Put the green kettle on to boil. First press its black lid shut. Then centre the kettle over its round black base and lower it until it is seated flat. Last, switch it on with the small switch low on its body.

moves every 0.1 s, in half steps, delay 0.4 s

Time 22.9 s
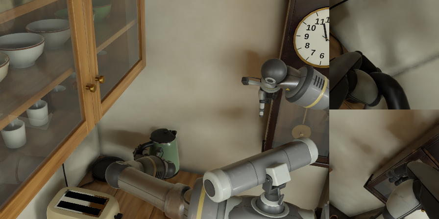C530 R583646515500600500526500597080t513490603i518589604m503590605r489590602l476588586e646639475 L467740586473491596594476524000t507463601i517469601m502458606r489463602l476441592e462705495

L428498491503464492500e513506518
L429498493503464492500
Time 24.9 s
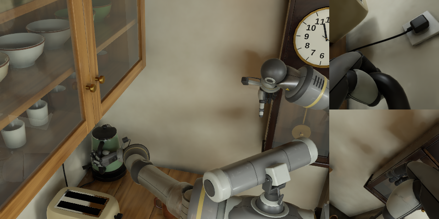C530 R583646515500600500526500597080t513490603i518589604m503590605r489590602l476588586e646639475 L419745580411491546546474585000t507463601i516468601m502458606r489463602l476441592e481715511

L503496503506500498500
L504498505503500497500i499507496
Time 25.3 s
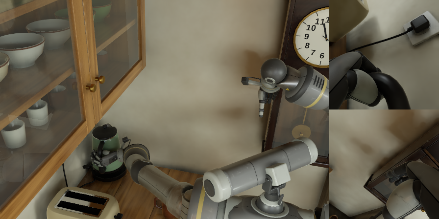C530 R583646515500600500526500597080t513490603i518589604m503590605r489590602l476588586e646639475 L419745580411491546546474585000t507463601i516468601m502458606r489463602l476441592e481715511

L503504503503500497500t510471484i499506496
L503506501
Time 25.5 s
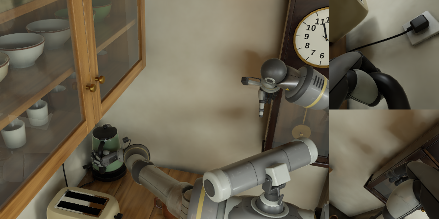C530 R583646515500600500526500597080t513490603i518589604m503590605r489590602l476588586e646639475 L419745581411492546546476585000t507463601i516468601m502458606r489463602l476441592e483716512

L502508499503502497500i499505497
L500508496500502496500i500503498
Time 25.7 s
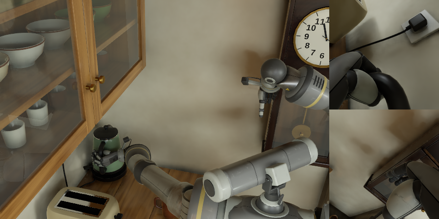C530 R583646515500600500526500597080t513490603i518589604m503590605r489590602l476588586e646639475 L420746582411493546546478586000t507463601i517469601m502458606r489463602l476441592e485717513

L500506494497502497500
L502506495495504498500i499505497l500505499
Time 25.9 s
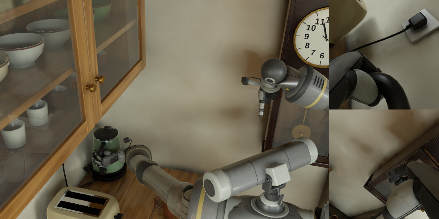C530 R583646515500600500526500597080t513490603i518589604m503590605r489590602l476588586e646639475 L420747582412494546546480586000t507463601i516470600m502458606r489463602l476441592e487718514

L501506497497504497500t508473485l501505499
L499504498499502496500i499507496
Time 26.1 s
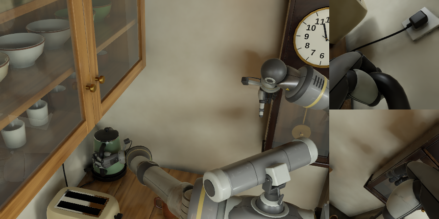C530 R583646515500600500526500597080t513490603i518589604m503590605r489590602l476588586e646639475 L420749582412495547547482586000t507463601i516469600m502458606r489463602l476442592e486719513

L502504499499500498500i499507496
L502502499497500499500
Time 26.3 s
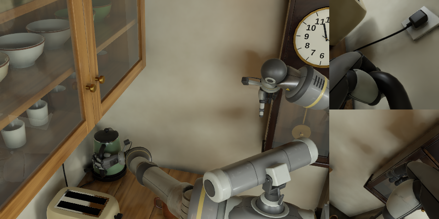C530 R583646515500600500526500597080t513490603i518589604m503590605r489590602l476588586e646639475 L420750581413496548548485586000t508461601i516469600m502458606r490463601l475444591e485719513

Ll500502500
Lt506475486
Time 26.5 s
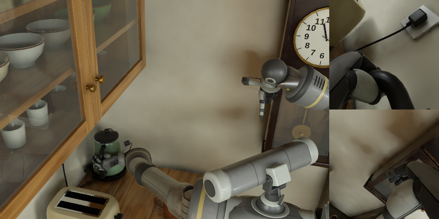C530 R583646514500600500526500597080t513490603i518589604m503590605r489590602l476588586e646639475 L420750581413497549549486586000t508461601i517468601m502458606r490464601l476446591e484719512

L502502499499500498500
Ll501502500
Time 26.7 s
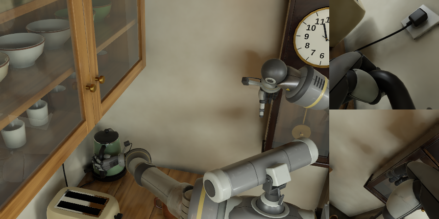C530 R584646515500600500526500597080t513490603i518589604m503590605r489590602l476588586e646639475 L420750581413497549549487586000t508461601i517468601m502457606r490464601l476447591e485719512

Li499508495
L501504502493500503500t504480490i499506497m502509495r501500500
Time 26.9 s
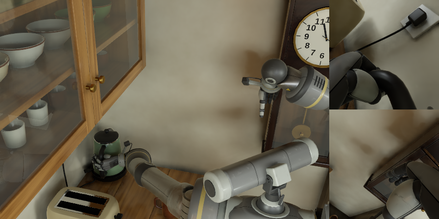C530 R584646515500600500526500597080t513490603i518589604m503590605r489590602l476588586e646639475 L420751581413498549549487586000t508461601i517468601m502457606r490465601l476448591e484719512

L501506502t501493497i500502499m501503498r501500500l499500500
L501506502496502500500t500501500i500499500m499500500r500499500l499499500
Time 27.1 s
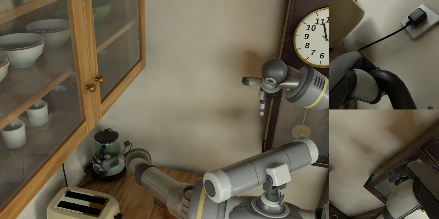C530 R584646515500600500526500597080t513490603i518589604m503590605r489590602l476588586e646639475 L420751581413498549549487586000t508461601i517468601m502457606r490465601l476448591e484719512

L501506502497502499500m499501499r499499500l499498500
L501506502496500500500t501501500i501499500m500500499r499498500l500498500
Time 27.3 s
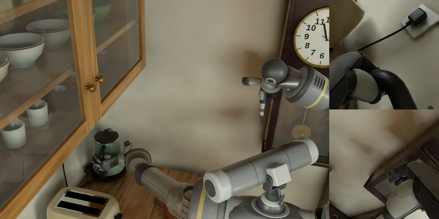C530 R584646514500600500526500597080t513490603i518589604m503590605r489590602l476588586e646639475 L420751581413499549549490587000t508460601i517468601m503457606r490465601l477449591e485719512

L501504502496500500500t501501500i500498500m500500499l500498500
L499502503497502499500t501503500i500496500m500498499r500496500l500496500
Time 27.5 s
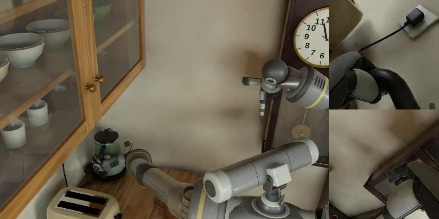C530 R584646514500600500526500597080t513490603i518589604m503590605r489590602l476588586e646639475 L420751581413500550549491586000t507461601i516467601m503455607r491465601l476449591e485720512

L501502502497508499500t502509502i501486503m500493500r499490501l500493500
L504500500498514501500t504514503i501482504m500491500r499486501l500490501
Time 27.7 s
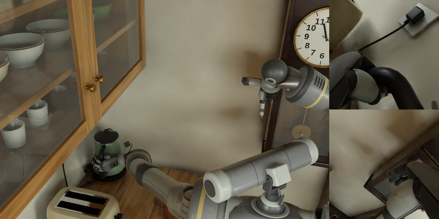C530 R583646514500600500526500597080t513490603i518589604m503590605r489590602l476588586e646639475 L420752581413501550550493586000t507462601i517467601m502455607r490464601l476447591e486720512

L507498502498524501500t504518503i501482504m501489499r500485501l500490501
L510500505496532501500t503516501i500483502m501489499r500486501l501488500
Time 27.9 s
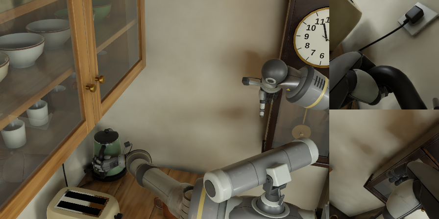C530 R584646514500600500526500597080t513490603i518589604m503590605r489590602l476588586e646639475 L420753581414502550550493586000t507462601i517467600m502454606r490462601l476446591e486720512

L512500504496540501500t502514501i500485502m501489500r500486501l501489500
L517500504496544501500i500489501r500490500l501493500e443466457
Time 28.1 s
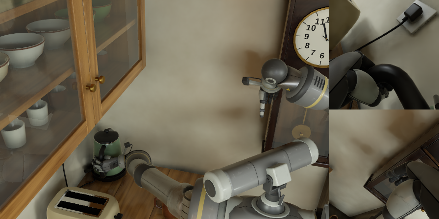C530 R584646515500600500526500597080t513490603i518589604m503590605r489590602l476588586e646639475 L421753582416502555555494584004t509469603i517456603m502449606r489454601l476440591e481718510

L523500504496540501500t501504500m500496500r500493500l500499500
L532500505494532500500t501500500l500500499
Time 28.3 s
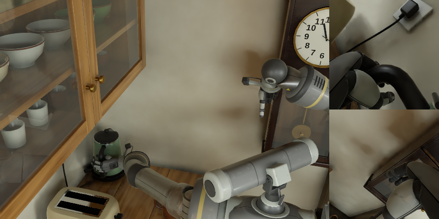C530 R584646514500600500526500597080t513490603i518589604m503590605r489590602l476588586e646639475 L422753582423503564564495577023t511479604i518446604m503442605r489445602l476433592e475715506

L544500504494522500500t500499500l500503500
L553502505496514500500l500502500
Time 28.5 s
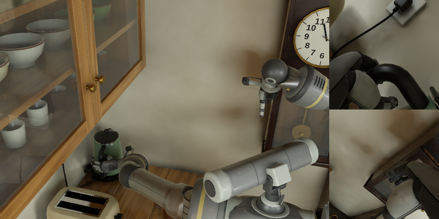C530 R584646514500600500526500597080t513490603i518589604m503590605r489590602l476588586e646639475 L424753583435503576576497565038t512487604i518437605m503436606r489437602l477425592e469711501

L559500508496510501500l500504500
L557500510498512501500
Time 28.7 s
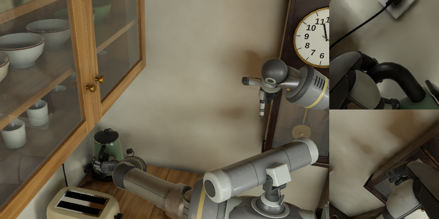C530 R584646514500600500526500597080t513490603i518589604m503590605r489590602l476588586e646639475 L428753584445505583583498556040t513487604i518435605m503434605r489435602l477426592e465709498

L557500515500512500500l500503501
L555500515500512500500l500503501
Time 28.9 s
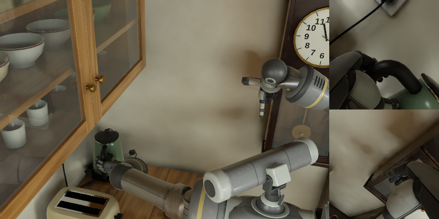C530 R583646514500600500526500597080t513490603i518589604m503590605r489590602l476588586e646639475 L433753584449506586586499551040t513487604i518435605m503434605r489434602l477426591e464708497

L546498497500510500500
L534496476502506499500
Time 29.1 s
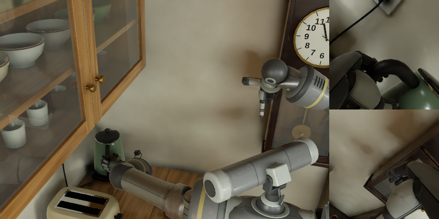C530 R584646514500600500526500597080t513490603i518589604m503590605r489590602l476588586e646639475 L440753585453507588588500547039t513487604i518435605m503434605r489434602l477428591e464708498

L520496456
L514496446500500500500l500501500
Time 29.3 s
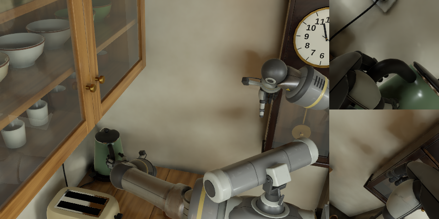C530 R583646514500600500526500597080t513490603i518589604m503590605r489590602l476588586e646639475 L446753587457507590590500543040t513487604i518434605m503434605r489434602l477428592e465709498

L509496450l500499500
L504498464499500498500l500499500
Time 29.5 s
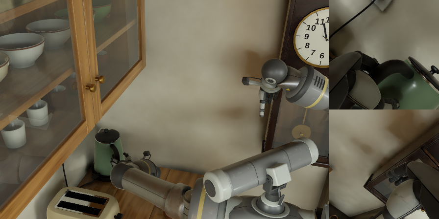C530 R584646515500600500526500597080t513490603i518589604m503590605r489590602l476588586e646639475 L450753585460507591591500540040t513487604i518434605m503434605r489434602l477430592e464708497

L497502475501498491500l500501500
L492504479504496481500l500502500
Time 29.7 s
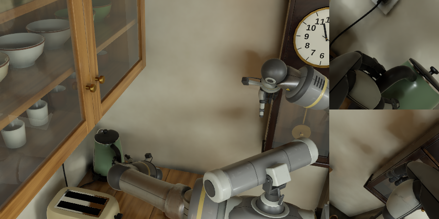C530 R584646514500600500526500597080t513490603i518589604m503590605r489590602l476588586e646639475 L451752579460507591592500540040t513487604i518434605m503434605r489434602l477431592e461707494

L486506475506492472500l500502500
L482508470507492463500
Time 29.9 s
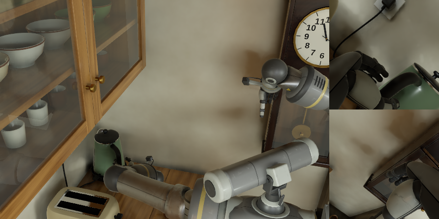C530 R584646514500600500526500597080t513490603i518589604m503590605r489590602l476588586e646639475 L452752575460507591592500540040t513487604i518435605m503434605r489434602l477430592e459706491

L471508475508490454500l500501500
L459508483509488450500
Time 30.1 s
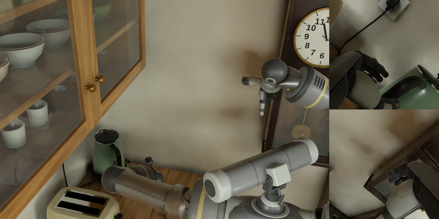C530 R584646515500600500526500597080t513490603i518589604m503590605r489590602l476588586e646639475 L451753573459509591591493541040t513487604i518435605m503434605r489434602l477431592e458705489

L445508502511488449500
L430506518509488450500
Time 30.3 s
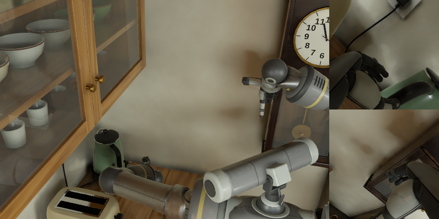C530 R584646514500600500526500597080t513490603i518589604m503590605r489590602l476588586e646639475 L449754569458512590588480544040t513487604i518435605m503434605r489434602l477432592e456704486

L417504534508488448500
L411504542508490448500
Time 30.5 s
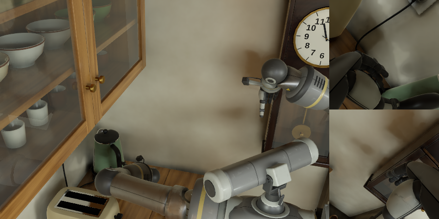C530 R584646514500600500526500597080t513490603i518589604m503590605r489590602l476588586e646639475 L445755567457517588580463547040t512487604i518435605m503434605r489434602l477432592e453702481

L414508543509490452500
L420512543509490456500
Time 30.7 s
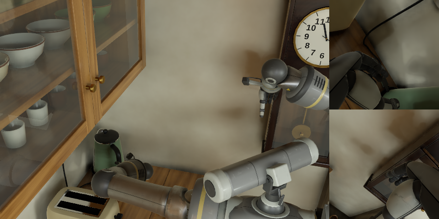C530 R584646514500600500526500597080t513490603i518589604m503590605r489590602l476588586e646639475 L438756569456522587569447548040t512487604i518435605m503434605r489434602l477432592e451700478

L438524539507494467500
L457534533504496481500e525510544
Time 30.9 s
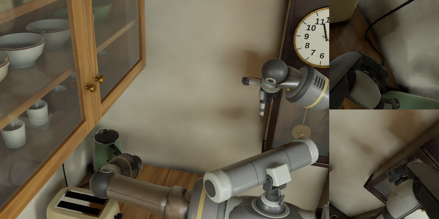C530 R584646514500600500526500597080t513490603i518589604m503590605r489590602l476588586e646639475 L428756574457528586555433549040t512487604i518435605m503434605r489434602l477432592e451700478

L472536523501498491500
L485528516
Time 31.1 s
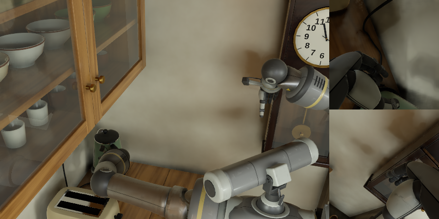C530 R584646514500600500526500597080t513490603i518589604m503590605r489590602l476588586e646639475 L419758578459532585541423549040t512487604i518435605m503434605r489434602l477432592e453700481

L493520505
hold
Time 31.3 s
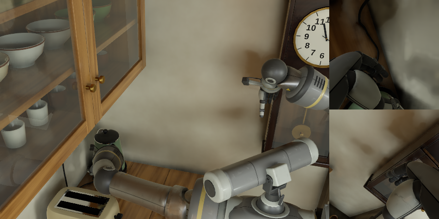C530 R583646514500600500526500597080t513490603i518589604m503590605r489590602l476588586e646639475 L414762582461534585534419548040t512487604i518435605m503434605r489434602l477432592e455702486

hold
hold
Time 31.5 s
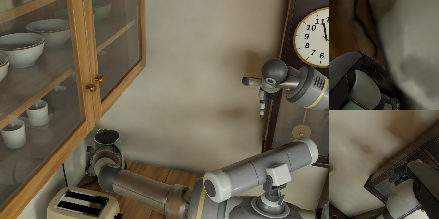C530 R584646515500600500526500597080t513490603i518589604m503590605r489590602l476588586e646639475 L412765584461534585533418548040t512487604i518435605m503434605r489434602l477432592e457703489

L503514497
L505528496
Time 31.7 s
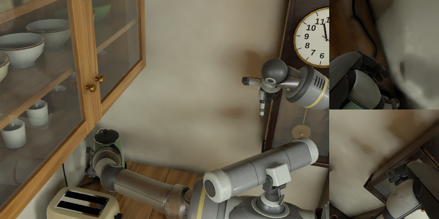C530 R584646514500600500526500597080t513490603i518589604m503590605r489590602l476588586e646639475 L412766584461534586533418548040t512487604i518435605m503434605r489434602l477432592e458703490

L507530495
L505524496
L503520497
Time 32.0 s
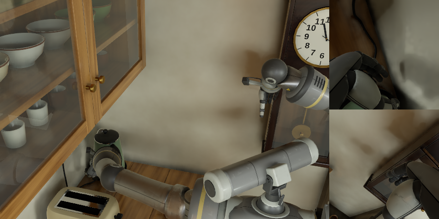C530 R584646514500600500526500597080t513490603i518589604m503590605r489590602l476588586e646639475 L412766584461534585533418548040t512487604i518435605m503434605r489434602l477432592e458704490

L500516500
L500516500
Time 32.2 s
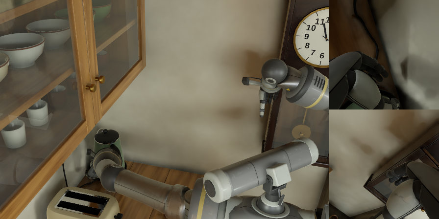C530 R584646514500600500526500597080t513490603i518589604m503590605r489590602l476588586e646639475 L413769584461534585533418548040t512487604i518435605m503434605r489434602l477432592e458705490

L501518502
hold
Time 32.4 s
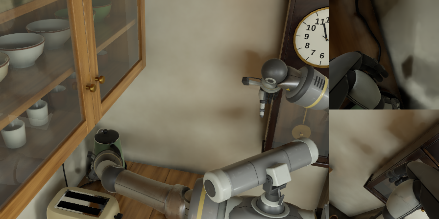C530 R584646514500600500526500597080t513490603i518589604m503590605r489590602l476588586e646639475 L413772583461534585533418548040t512487604i518435605m503434605r489434602l477432592e459705490

hold
hold
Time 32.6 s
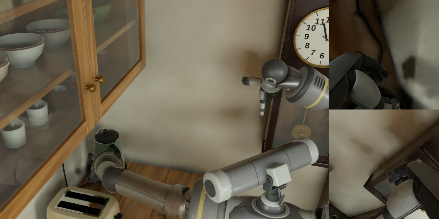C530 R584646514500600500526500597080t513490603i518589604m503590605r489590602l476588586e646639475 L413773583461534585533418548040t512487604i518435605m503434605r490435602l477433592e459706491

L500500500
hold
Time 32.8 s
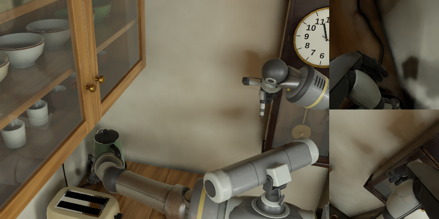C530 R583646515500600500526500597080t513490603i518589604m503590605r489590602l476588586e646639475 L413775583461534585533419548040t512487604i518435605m503434605r489434602l477433592e459707491

hold
L500500500
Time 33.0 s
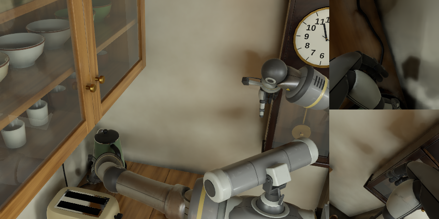C530 R584646514500600500526500597080t513490603i518589604m503590605r489590602l476588586e646639475 L413775583461534585533419548040t512487604i518435605m503434605r489434602l477433592e459707491

L499502503
hold
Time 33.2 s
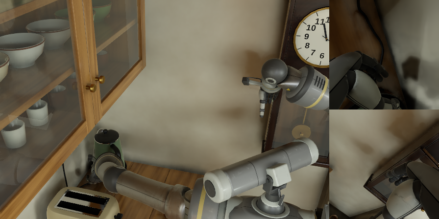C530 R584646514500600500526500597080t513490603i518589604m503590605r489590602l476588586e646639475 L413775583461534585533418548040t512487604i518435605m503434605r489434602l477433592e460707492

hold
L500500500l499499500
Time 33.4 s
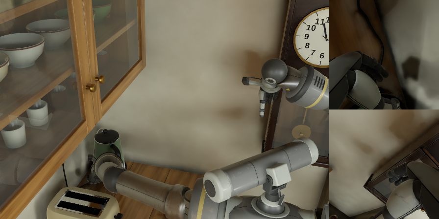C530 R584646514500600500526500597080t513490603i518589604m503590605r489590602l476588586e646639475 L413775583461534585533418548040t512487604i518435605m503434605r489434602l477433592e460707492

hold
L501488497t500504500i500496500m500497500r500496500l499496500
